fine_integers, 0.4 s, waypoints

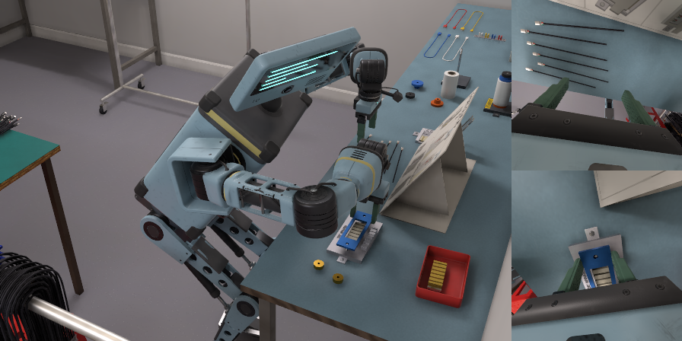R 461 -59 43, -1 0 -100, 99 -13 -1, 51. L 394 250 134, 1 0 -100, -12 -99 0, 97. Base. Camera 673 -1390 1091, -31 77 -56, 93 36 -2
46145,-5878,4268,-23566,-20706,142,5143,39450,24954,13422,31321,-1926,172,9718,0,0,0

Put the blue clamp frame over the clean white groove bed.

46139,-5900,2794,-23573,-20706,151,4147,39433,24974,13398,31321,-1925,171,9718,-11,16,1
